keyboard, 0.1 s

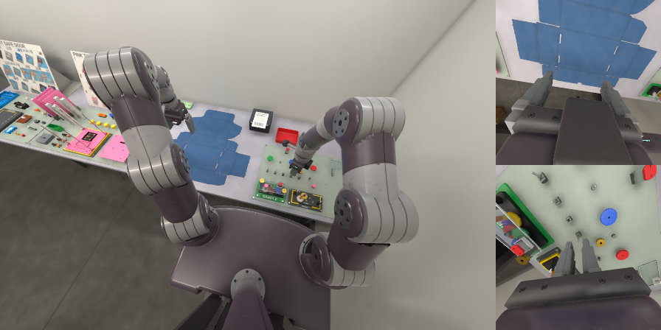R 219 685 358, 0 100 -1, 57 1 82, 18. L -288 541 495, 0 100 0, 97 0 -24, 94. Base. Camera 753, 0 87 50, 100 0 0

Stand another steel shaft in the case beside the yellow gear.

R> d1 f6 x4
